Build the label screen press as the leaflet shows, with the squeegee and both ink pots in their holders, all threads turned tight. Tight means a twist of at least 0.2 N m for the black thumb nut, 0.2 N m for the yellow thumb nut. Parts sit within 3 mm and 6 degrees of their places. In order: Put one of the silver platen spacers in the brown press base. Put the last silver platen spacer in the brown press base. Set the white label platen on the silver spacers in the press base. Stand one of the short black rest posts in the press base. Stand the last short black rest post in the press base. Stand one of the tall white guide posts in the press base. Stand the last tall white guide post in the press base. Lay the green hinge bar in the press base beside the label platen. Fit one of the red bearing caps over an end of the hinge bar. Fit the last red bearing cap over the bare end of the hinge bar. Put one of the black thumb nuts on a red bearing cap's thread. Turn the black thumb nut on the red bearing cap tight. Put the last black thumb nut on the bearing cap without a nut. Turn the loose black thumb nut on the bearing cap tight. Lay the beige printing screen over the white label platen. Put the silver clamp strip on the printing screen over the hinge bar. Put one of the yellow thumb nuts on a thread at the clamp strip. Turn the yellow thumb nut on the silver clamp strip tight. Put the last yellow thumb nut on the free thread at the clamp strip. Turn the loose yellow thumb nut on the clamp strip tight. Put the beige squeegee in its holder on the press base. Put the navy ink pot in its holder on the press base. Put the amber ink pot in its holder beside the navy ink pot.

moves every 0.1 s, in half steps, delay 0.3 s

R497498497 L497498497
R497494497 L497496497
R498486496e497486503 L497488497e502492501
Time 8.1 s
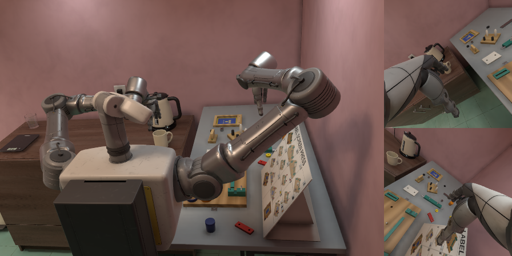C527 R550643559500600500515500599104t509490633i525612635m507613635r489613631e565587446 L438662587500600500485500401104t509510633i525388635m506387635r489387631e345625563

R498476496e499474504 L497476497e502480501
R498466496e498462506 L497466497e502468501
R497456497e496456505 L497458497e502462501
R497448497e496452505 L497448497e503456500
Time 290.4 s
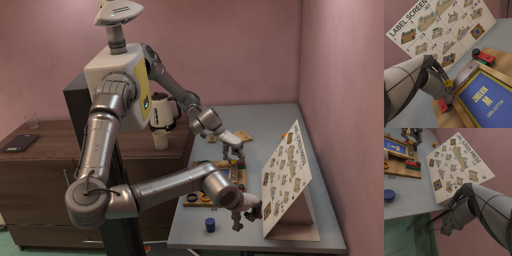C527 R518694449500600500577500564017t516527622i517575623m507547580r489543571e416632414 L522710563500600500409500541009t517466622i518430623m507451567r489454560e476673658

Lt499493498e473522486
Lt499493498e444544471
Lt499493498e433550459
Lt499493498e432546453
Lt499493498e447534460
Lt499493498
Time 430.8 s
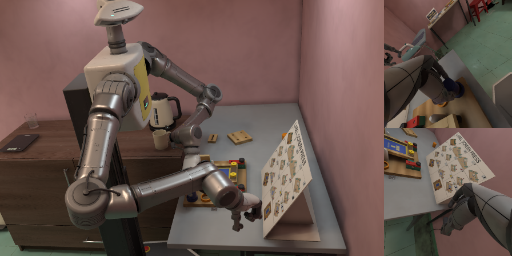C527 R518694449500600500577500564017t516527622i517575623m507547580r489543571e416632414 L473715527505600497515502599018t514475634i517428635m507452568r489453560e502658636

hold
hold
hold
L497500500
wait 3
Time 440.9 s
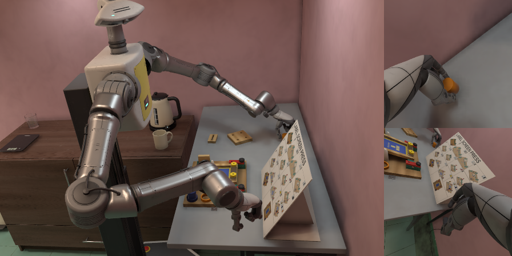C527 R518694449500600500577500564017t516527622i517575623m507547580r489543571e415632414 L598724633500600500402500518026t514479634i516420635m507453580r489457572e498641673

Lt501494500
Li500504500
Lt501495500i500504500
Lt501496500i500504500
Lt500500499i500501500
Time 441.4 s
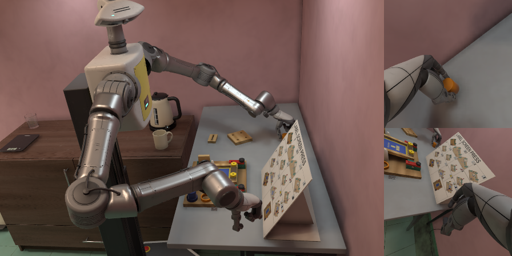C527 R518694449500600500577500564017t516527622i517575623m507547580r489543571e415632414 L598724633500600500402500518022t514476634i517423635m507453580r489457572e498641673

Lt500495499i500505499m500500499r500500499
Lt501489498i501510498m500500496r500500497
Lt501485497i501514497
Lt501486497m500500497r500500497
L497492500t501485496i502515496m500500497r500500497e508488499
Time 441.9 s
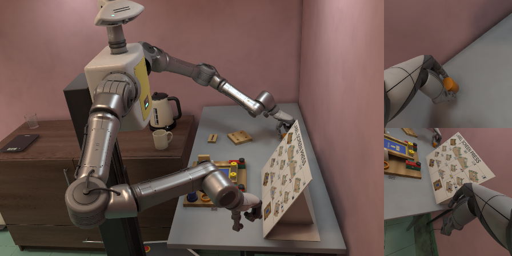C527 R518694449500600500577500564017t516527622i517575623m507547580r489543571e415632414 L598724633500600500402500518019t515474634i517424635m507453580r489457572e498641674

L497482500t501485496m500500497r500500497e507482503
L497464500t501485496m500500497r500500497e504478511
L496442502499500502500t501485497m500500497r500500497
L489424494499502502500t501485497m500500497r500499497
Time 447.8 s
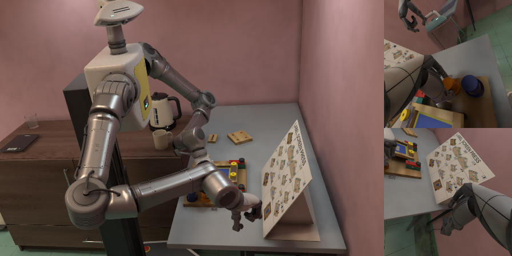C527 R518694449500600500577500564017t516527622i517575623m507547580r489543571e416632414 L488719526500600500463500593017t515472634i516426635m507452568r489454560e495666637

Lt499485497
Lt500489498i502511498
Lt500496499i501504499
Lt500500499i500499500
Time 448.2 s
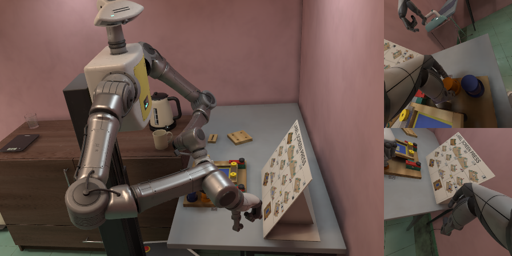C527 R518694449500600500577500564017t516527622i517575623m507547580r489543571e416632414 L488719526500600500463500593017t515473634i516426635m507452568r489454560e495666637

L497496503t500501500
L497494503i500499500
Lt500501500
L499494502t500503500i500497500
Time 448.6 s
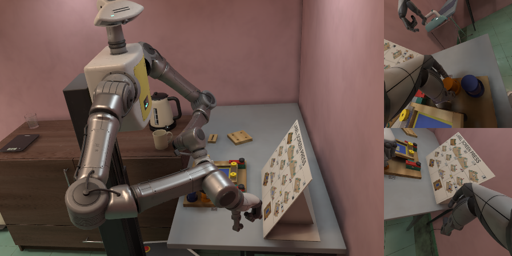C527 R518694449500600500577500564017t516527622i517575623m507547580r489543571e416632414 L488719526500600500463500593020t515474634i517424635m507452568r489454560e495666637

L499490502t499506500i500494500m500501504r500501503
L499482502m500501506r500502506e514486496
L499462502m500500506r500502508
L500442503t500502500m500500507r500501506
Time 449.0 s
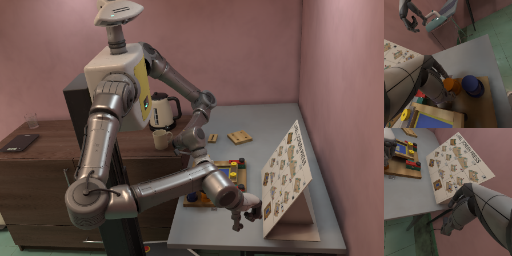C527 R518694449500600500577500564017t516527622i517575623m507547580r489543571e416632414 L488718526500600500463500593023t514476634i517422635m507452568r489454560e495666637

L510428510m500500506r500501505
L525422520
L546428532m500500502e547438528
L567436544r500500501
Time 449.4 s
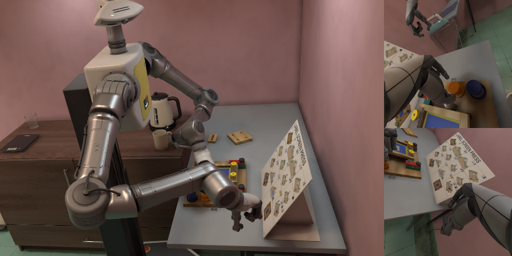C527 R518694449500600500577500564017t516527622i517575623m507547580r489543571e416632414 L488709526500600500463500593029t513481634i517418635m507453577r489456569e498662636

L580446551
L584452555
L584454555
L587454555
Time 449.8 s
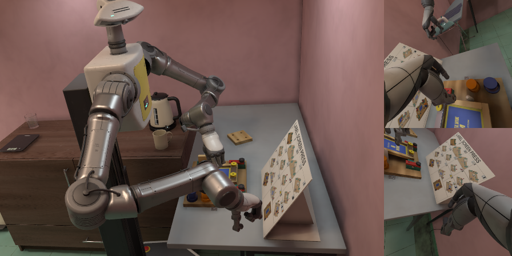C527 R518694449500600500577500564017t516527622i517575623m507547580r489543571e416632414 L501694534500600500463500593030t513481634i517418635m507453580r489457571e507650643

L585454553
L587452555e514416547
L587452555
L584454555
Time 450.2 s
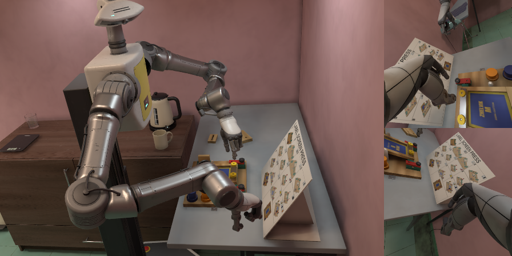C527 R518694449500600500577500564017t516527622i517575623m507547580r489543571e415632414 L520684545500600500463500593030t513481634i517418635m507453580r489457571e512634656

L580456554500500500500
L574460549
L554470535
L531480522
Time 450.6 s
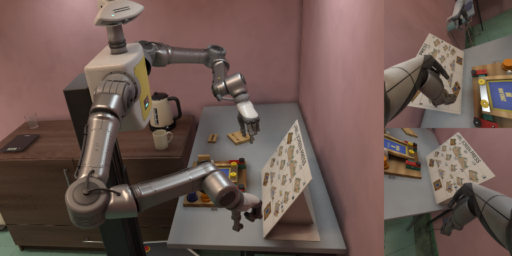C527 R518694449500600500577500564017t516527622i517575623m507547580r489543571e415632414 L539674557500600500463500593030t513481634i517418635m507453580r489457571e514617666

L514490511
hold
hold
hold
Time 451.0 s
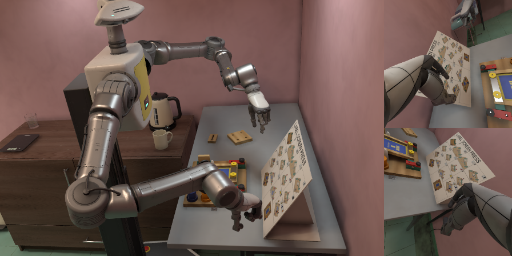C527 R518694449500600500577500564017t516527622i517575623m507547580r489543571e415632414 L550669563500600500464500593030t513481634i517418635m507453580r489457571e514607670

hold
hold
L496500502
hold
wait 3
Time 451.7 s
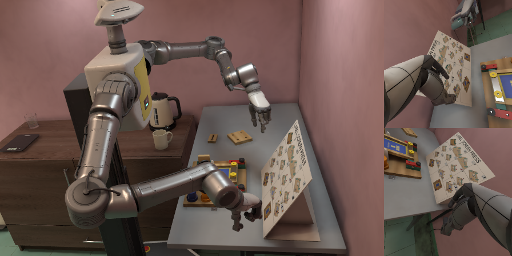C527 R518694449500600500577500564017t516527622i517575623m507547580r489543571e415632414 L550669563500600500463500593030t513481634i517418635m507453580r489457571e514607670

hold
hold
hold
hold
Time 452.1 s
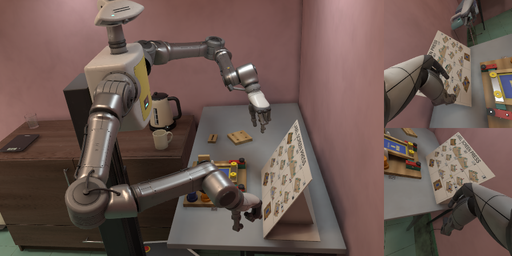C527 R518694449500600500577500564017t516527622i517575623m507547580r489543571e415632414 L550669563500600500464500593030t513481634i517418635m507453580r489457571e514607670

hold
hold
hold
hold
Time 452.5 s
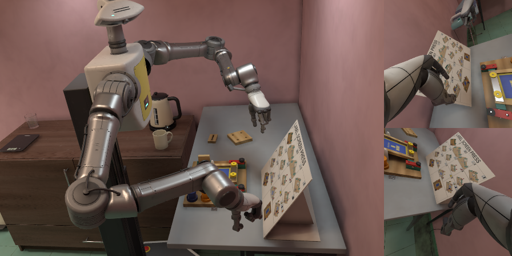C527 R518694449500600500577500564017t516527622i517575623m507547580r489543571e415632414 L550669563500600500464500593030t513481634i517418635m507453580r489457571e514607670

done
